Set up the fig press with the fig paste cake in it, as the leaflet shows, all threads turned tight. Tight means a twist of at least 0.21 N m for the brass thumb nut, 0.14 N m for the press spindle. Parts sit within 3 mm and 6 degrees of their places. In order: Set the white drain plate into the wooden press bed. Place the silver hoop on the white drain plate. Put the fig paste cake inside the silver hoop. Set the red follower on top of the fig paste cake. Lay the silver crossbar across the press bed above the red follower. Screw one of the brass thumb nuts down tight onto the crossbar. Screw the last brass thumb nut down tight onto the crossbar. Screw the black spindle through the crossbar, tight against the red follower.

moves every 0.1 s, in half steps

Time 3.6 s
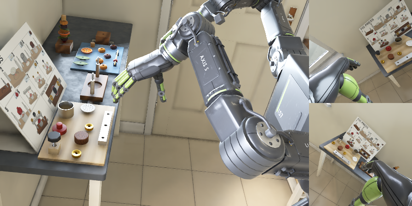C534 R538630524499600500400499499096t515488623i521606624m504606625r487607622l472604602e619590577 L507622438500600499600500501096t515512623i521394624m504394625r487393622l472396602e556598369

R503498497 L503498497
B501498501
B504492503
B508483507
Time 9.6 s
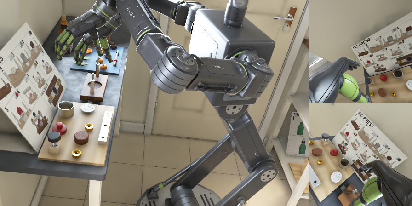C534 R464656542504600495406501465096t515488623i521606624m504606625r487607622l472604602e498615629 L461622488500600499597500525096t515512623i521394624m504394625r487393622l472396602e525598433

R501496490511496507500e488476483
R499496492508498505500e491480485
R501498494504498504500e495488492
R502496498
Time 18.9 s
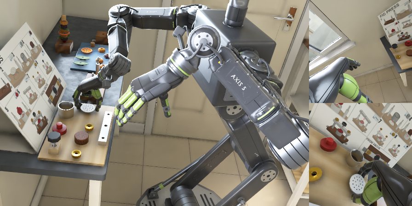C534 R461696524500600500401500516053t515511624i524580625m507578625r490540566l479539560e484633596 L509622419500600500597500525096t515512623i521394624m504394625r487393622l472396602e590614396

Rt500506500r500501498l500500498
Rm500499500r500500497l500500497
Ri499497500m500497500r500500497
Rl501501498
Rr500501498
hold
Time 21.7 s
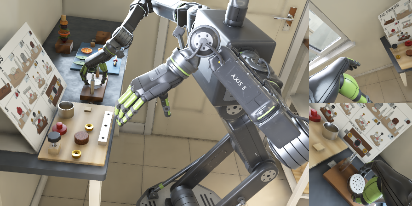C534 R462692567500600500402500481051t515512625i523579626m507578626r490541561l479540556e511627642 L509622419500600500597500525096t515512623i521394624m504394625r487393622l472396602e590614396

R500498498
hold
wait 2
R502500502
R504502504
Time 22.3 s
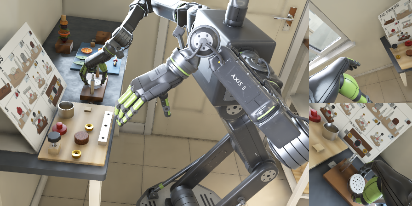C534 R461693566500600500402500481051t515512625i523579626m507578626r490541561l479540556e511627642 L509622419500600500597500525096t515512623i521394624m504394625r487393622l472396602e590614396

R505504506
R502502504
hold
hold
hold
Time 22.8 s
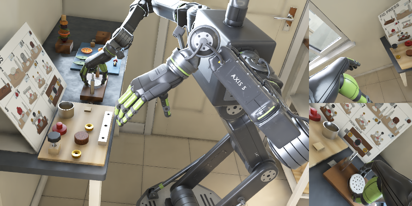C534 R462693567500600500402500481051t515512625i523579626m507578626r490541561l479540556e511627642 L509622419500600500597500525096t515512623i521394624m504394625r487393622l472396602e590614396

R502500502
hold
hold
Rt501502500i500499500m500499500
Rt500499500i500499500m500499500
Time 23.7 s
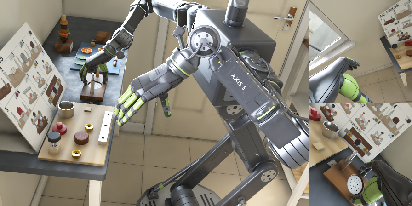C534 R462693567500600500402500481064t515506625i524586626m507584625r490541562l479540556e511627642 L509622419500600500597500525096t515512623i521394624m504394625r487393622l472396602e590614396

Rt500497499i500508499m500512499r500499503
Ri500502500r500499503l500500502
Rt500501500i500499500m499504500r500500502
Ri500497500m499498500r500500502l500500501
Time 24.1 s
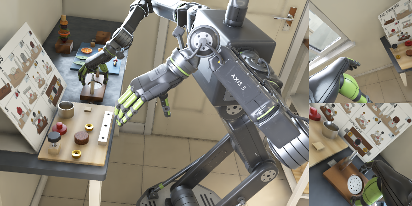C534 R462694567500600500402500481072t515505624i524591626m506594625r490540565l479540558e511627642 L509622419500600500597500525096t515512623i521394624m504394625r487393622l472396602e590614396

R502488500m500496501
R504468496t500506500i500499500m500498500l500499501
R502452482t500505500m500499500r500500498l500500499
R500450458t500499500i500499500m500498500r500500501l500499501e465482473
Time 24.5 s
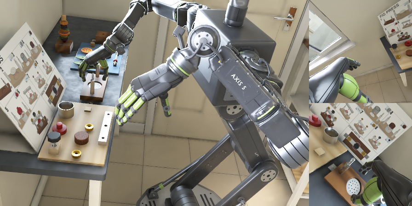C534 R462687564500600500402500481066t515509624i524589625m506590625r490540565l478540558e511626642 L509622419500600500597500525096t515512623i521394624m504394625r487393622l472396602e590614396

R500450436502500500500i500499500r500500501
R501450422r500500501
R500460412
R500476406
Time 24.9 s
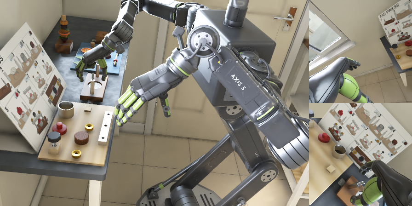C534 R462678546500600500402500481068t515505624i523588625m506588625r490540566l478539560e498622629 L509622419500600500597500525096t515512623i521394624m504394625r487393622l472396602e590614396

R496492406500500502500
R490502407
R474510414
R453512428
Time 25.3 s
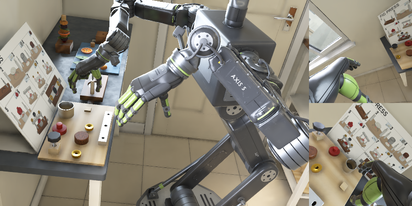C534 R459678527500600501402500481068t515505624i524588625m506588625r490540566l478539560e487624609 L509622419500600500597500525096t515512623i521394624m504394625r487393622l472396602e590614396

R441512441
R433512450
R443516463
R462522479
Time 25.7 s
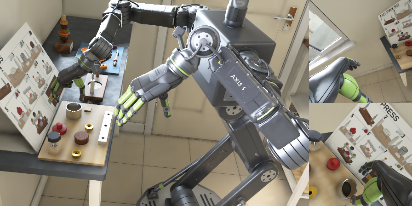C534 R445683514500600501402501481068t515505624i524588625m506588625r490540566l478539560e483626595 L509622418500600500597500525096t515512623i521394624m504394625r487393622l472396602e590614396

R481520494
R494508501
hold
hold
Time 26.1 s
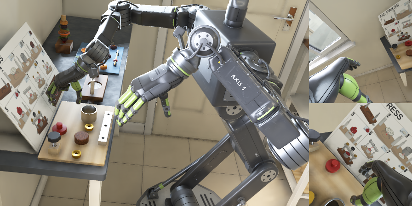C534 R443685514500600500402500481068t515505624i524588625m506588625r490540566l478539560e483627594 L509622419500600500597500525096t515512623i521394624m504394625r487393622l472396602e590614396

hold
R512488501
R528478500500498500500
R552482497500494500500
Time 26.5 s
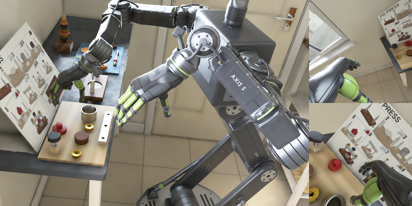C534 R447682513500600500402500480068t515505624i524588625m506588625r490540566l478539560e483626594 L509622419500600500597500525096t515512623i521394624m504394625r487393622l472396602e590614396

R570492496500490500500
R574496497500490500500
R568500496500492500500
R546510498
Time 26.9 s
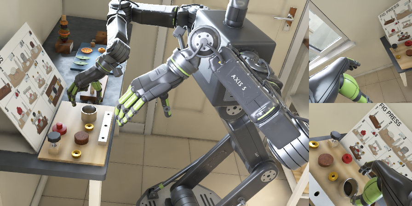C534 R462682512499600500404499473068t515505624i524588625m506588625r490540566l478539560e483626596 L509622419500600500597500525096t515512623i521394624m504394625r487393622l472396602e590614396

R524520500500498500500
R510514501
hold
R502498502
hold
R502500502
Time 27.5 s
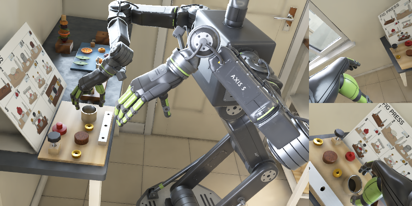C534 R464685512499600500404499473068t515505624i524588625m506588625r490540566l478539560e483628595 L509622419500600500597500525096t515512623i521394624m504394625r487393622l472396602e590614396

R500510500
R500522498
R502526498
R502522500
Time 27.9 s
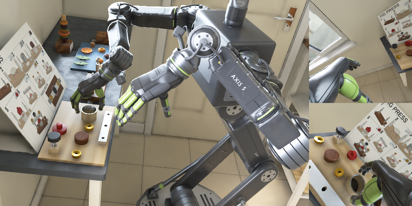C534 R464689511500600500404500473068t515505624i524588625m506588625r490540566l478539560e483630594 L509622419500600500597500525096t515512623i521394624m504394625r487393622l472396602e590614396

hold
R502502504
hold
hold
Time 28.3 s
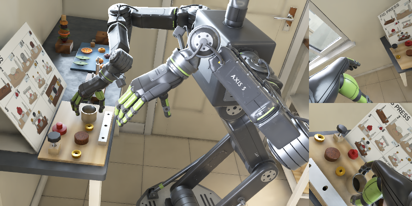C534 R464691511499600500404500473068t515505624i524588625m506588625r490540566l478539560e484631594 L509622419500600500597500525096t515512623i521394624m504394625r487393622l472396602e590614396

hold
hold
R500496502
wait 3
Rt500505500i500495500m500495500
hold
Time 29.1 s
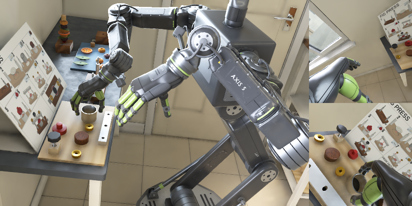C534 R464690511499600500404500473066t515506624i524587625m506588625r490540566l478539560e484631594 L509622419500600500597500525096t515512623i521394624m504394625r487393622l472396602e590614396

Ri500495500m500495500
Rt500504500i500495500m500495500
Rt500504500i500495500m500495500
Rt500504500i500495500m500495500
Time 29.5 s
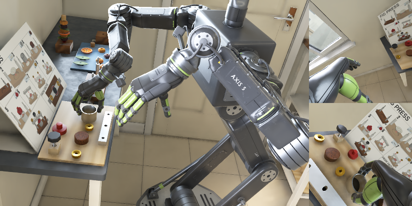C534 R464690511499600500404500473055t515511624i523581625m506581625r490540566l478539560e484631594 L509622419500600500597500525096t515512623i521394624m504394625r487393622l472396602e590614396

R500498504t500504500i500495500m500495500
Rt500502500i500499500m500499500
Rt500508499i500497499m500498499r500500498l501501498
Rt501514498i499495499m500495498r500500497
Rt501515498i499494499m500494498r500500497l501501497
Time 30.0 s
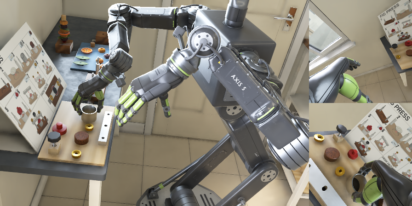C534 R464691511499600500404500473050t515514624i524579625m506579625r490540564l479540558e484631594 L509622419500600500597500525096t515512623i521394624m504394625r487393622l472396602e590614396

Rt501515498i499492499m500492498r500500497
Rr500500497l500500498
Rm500492499r500500497l500500498
Rr500500497l500500498
R503486506
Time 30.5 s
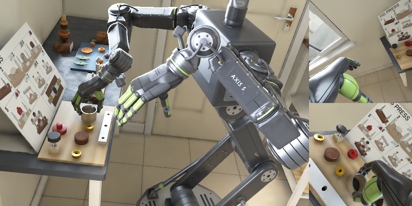C534 R464691511499600500404500473049t515514624i524578625m506578625r490540561l479540555e484631594 L509622419500600500597500525096t515512623i521394624m504394625r487393622l472396602e590614396

R505468512r500501497l500501498
R508450527
R515442553
R520438572t500515498r499501498l500501498
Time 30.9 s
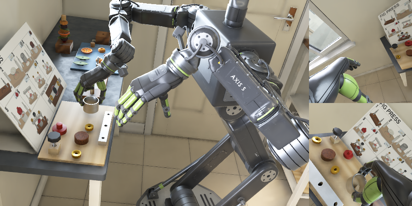C534 R465681517499600500404499473049t515514624i524578625m506578625r490541558l478541553e485626601 L509622418500600500597500525096t515512623i521394624m504394625r487393622l472396602e590614396

R523438580
R523436582500500498500
R521438584r500502499
R521446584
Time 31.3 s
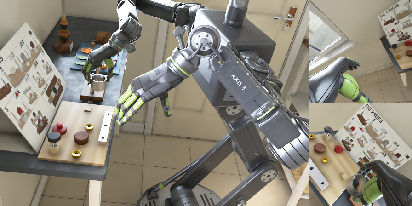C534 R470668535499600500404499473049t515514624i524578625m506578625r490542556l478542551e492619619 L509622419500600500597500525096t515512623i521394624m504394625r487393622l472396602e590614396

R523458584
R521482578
R514510569
R501540562
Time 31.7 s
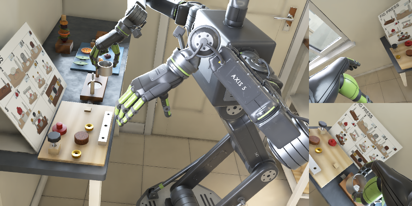C534 R474664552499600500404499473049t515514624i524578625m506578625r490543556l478542551e504618636 L509622419500600500597500525096t515512623i521394624m504394625r487393622l472396602e590614396

R481562558
R465570553
R454568546e528516522
R457558536500500500500e515510511
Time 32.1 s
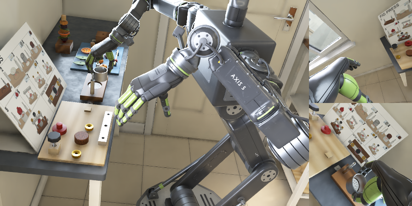C534 R466679564500600500404500473049t515514624i524578625m506578625r490543556l478542551e513623644 L509622419500600500597500525096t515512623i521394624m504394625r487393622l472396602e590614396

R470546521e504510504
R485530509e500506502
R496510504
hold
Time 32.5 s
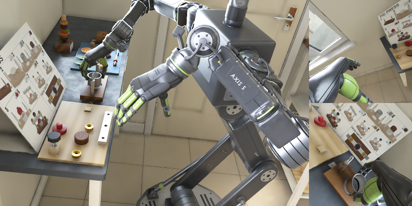C534 R461687567500600500404500473049t515514624i524578625m506578625r490543556l478542551e513624644 L509622419500600500597500525096t515512623i521394624m504394625r487393622l472396602e590614396

hold
hold
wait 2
R502496498
hold
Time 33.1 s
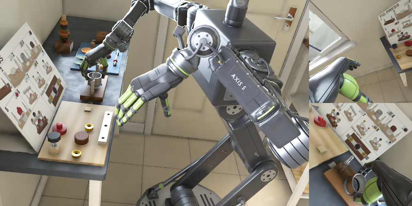C534 R462687567500600501404500473049t515514624i524578625m506578625r490543556l478542551e513624644 L509622419500600500597500525096t515512623i521394624m504394625r487393622l472396602e590614396

hold
Rt502515498m500492498
hold
R502498500
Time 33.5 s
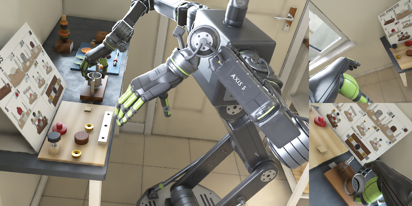C534 R462687567500600501404500473049t515514624i524578625m506578625r490543556l478542551e513624644 L509622419500600500597500525096t515512623i521394624m504394625r487393622l472396602e590614396

R502502500498500500500
R502506500498500498500
R502506502
R500504500
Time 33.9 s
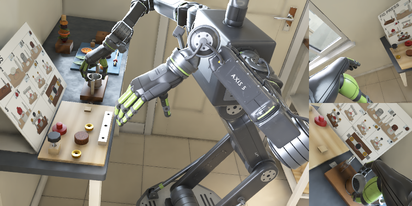C534 R462688567500600500404500473049t516514624i524578625m506578625r490543556l478542551e513625644 L509622419500600500597500525096t515512623i521394624m504394625r487393622l472396602e590614396

R500504500
R502504500
R502504502
R502504502
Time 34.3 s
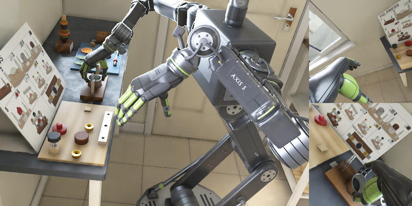C534 R462689566500600500404500473049t516514624i524578625m506578625r490543556l478542551e513625644 L509622419500600500597500525096t515512623i521394624m504394625r487393622l472396602e590614396

R502498502
hold
hold
Rt499515498
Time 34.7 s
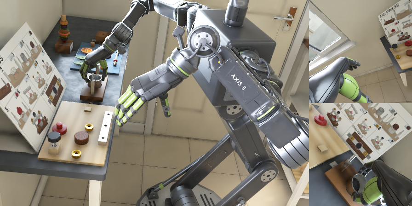C534 R462689566500600500404500473049t516514624i524578625m506578625r490543556l478542551e513625644 L509622419500600500597500525096t515512623i521394624m504394625r487393622l472396602e590614396

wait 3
Rt500509499i500496500m500496499
Rt500502500i500499500m500499500
Rt500498500i500502500m500502500
Rt500496500i500504500m500504500
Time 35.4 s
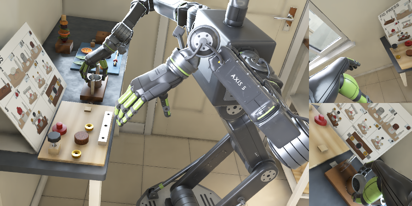C534 R462689566500600500404500473051t515513624i524579625m506579625r490543556l478542551e513625644 L509622419500600500597500525096t515512623i521394624m504394625r487393622l472396602e590614396

Rt500493500i500508500m500508500r500499501l500499501
Rt500493500i500508500m500508500r500499502l500500503
Rt500496500r500498506l500499503
Rr500499504l501498506
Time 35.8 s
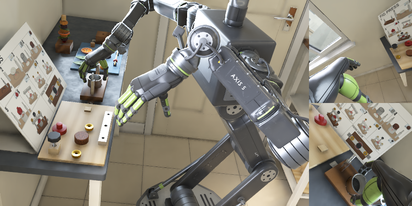C534 R462689567500600500404500473067t515505624i524587625m506587625r490542558l478541553e513625644 L509622419500600500597500525096t515512623i521394624m504394625r487393622l472396602e590614396

Rr500497504
Rr500498503l500500503
R502490500r500499503l500500502
R502472496r500500502
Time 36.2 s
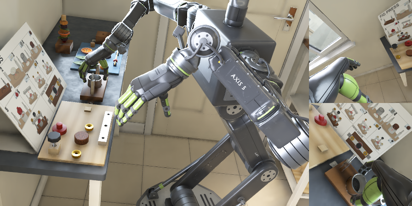C534 R462689566500600500404500473068t515505624i524588625m506588625r490539563l478540558e513625644 L509622419500600500597500525096t515512623i521394624m504394625r487393622l472396602e590614396

R501456484500498500500r500500502
R500450460500496500500r500501502l501500501
R500454436500496502500
R503466419500496502500
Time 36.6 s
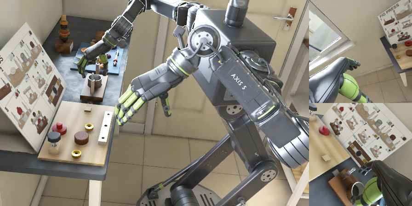C534 R462679558500600499404500471068t515505624i524588625m506588625r490540566l479539560e507623639 L509622419500600500597500525096t515512623i521394624m504394625r487393622l472396602e590614396

R502478407500494500500
R501494402500494500500
R501504402500494500500e438502413
R501510402500494502500e444500407
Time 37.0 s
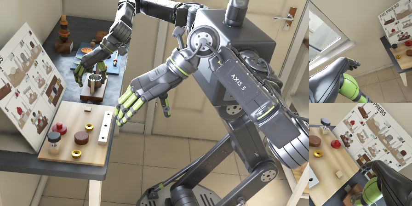C534 R462677536501600500406501467068t515505624i524588625m506588625r490540566l479539560e493623621 L509622419500600500597500525096t515512623i521394624m504394625r487393622l472396602e590614396

R501510402500494502500e452506406 Le496500500
R504512403500494500500
R501508402498494502500
R504516403
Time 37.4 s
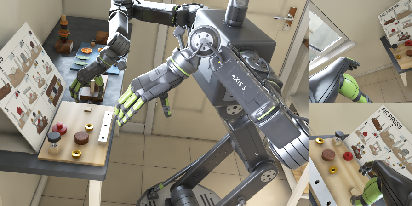C534 R463680514500600500407500462068t515505624i524588625m506588625r490540566l479539560e484625600 L509622419500600500597500525096t515512623i521394624m504394625r487393622l472396602e590614396

R501512402500494502500
R501510402500494502500
R502512405498494500500
R502512411498494500500
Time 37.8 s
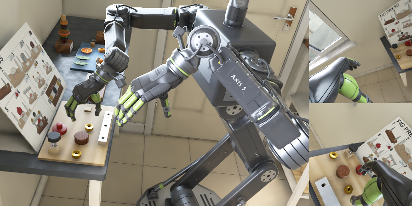C534 R463684491500600500409500459068t515505624i524588625m506588625r490540566l479539560e482627579 L509622418500600500597500525096t515512623i521394624m504394625r487393622l472396602e590614396

R501514426
R502520452500498502500
R500520476
R501510494498498500500
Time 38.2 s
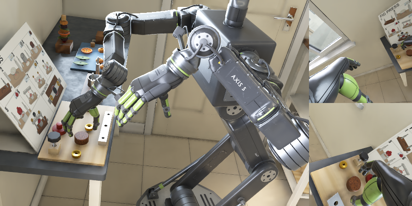C534 R463688479500600501410500457068t515505624i524588625m506588625r490540566l479539560e484630567 L509622418500600500597500525096t515512623i521394624m504394625r487393622l472396602e590614396

hold
hold
hold
hold
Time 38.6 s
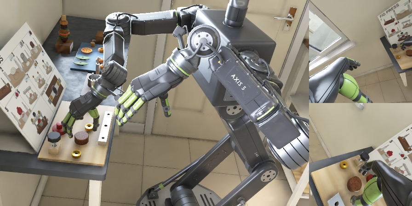C534 R463688479500600500410500456068t515505624i524588625m506588625r490540566l479539560e484630567 L509622419500600500597500525096t515512623i521394624m504394625r487393622l472396602e590614396

hold
R500498504
hold
hold
hold
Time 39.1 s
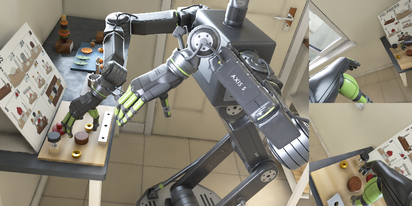C534 R463688479500600500410500456068t515505624i524588625m506588625r490540566l479539560e484630567 L509622419500600500597500525096t515512623i521394624m504394625r487393622l472396602e590614396

R498508502t500502500i500498500m500499500
R496520500t500507500i500496500m500497500r500500499l500500499
R498522500t500503500i500498500m500499500r500501500l500499500
R498518502t500508500i500495500m500496500r500500499l500500499
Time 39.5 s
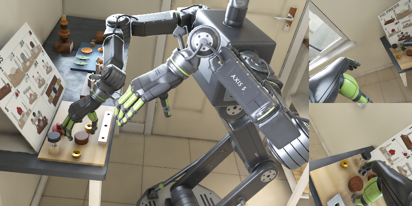C534 R462692479500600500410500456061t515510624i524585625m506586625r490540565l479539559e484632567 L509622419500600500597500525096t515512623i521394624m504394625r487393622l472396602e590614396

R500510504t500499500i500499500m500498500r500500501l500500501
Rt500499500
hold
hold
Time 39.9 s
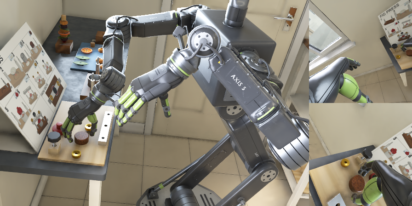C534 R462694479500600500410500456059t515510624i524584625m506584625r490540566l479539560e484633567 L509622419500600500597500525096t515512623i521394624m504394625r487393622l472396602e590614396

Rt500505500i500495500m500495500
hold
Rt500505500i500495500m500495500
Rt500504500i500495500m500495500
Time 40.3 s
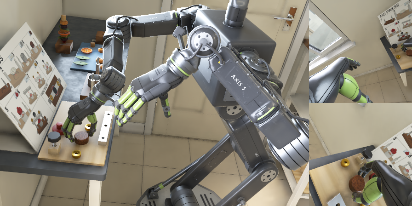C534 R462694479500600500410500456049t515514624i524579625m506579625r490540566l479539560e484633567 L509622419500600500597500525096t515512623i521394624m504394625r487393622l472396602e590614396

Rt500504500i500495500m500495500
Rt500504500i500495500m500495500
R502498502t500504500i500495500m500495500
Rt500499500i500499500m500495500
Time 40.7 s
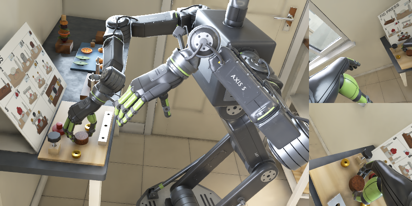C534 R462694479500600500410500456041t515517625i524574625m506573625r490540566l479539560e484633567 L509622419500600500597500525096t515512623i521394624m504394625r487393622l472396602e590614396

Ri500501500m500495500
Rt500503500i500499500m501500500l500500499
Rt500506500m500501500r500500498l500500498
Ri500498500r500500497l500500497
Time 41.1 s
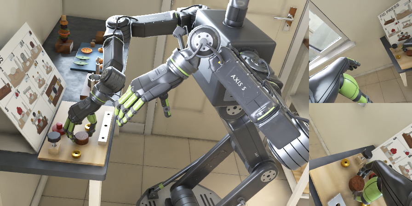C534 R462694479500600500410500456040t515518625i524574625m506573625r490540565l478539559e484633567 L509622419500600500597500525096t515512623i521394624m504394625r487393622l472396602e590614396

Ri500497500m500498500
Rm500497499r500501498l501500498
Rr500501498
R502496504
R503480510
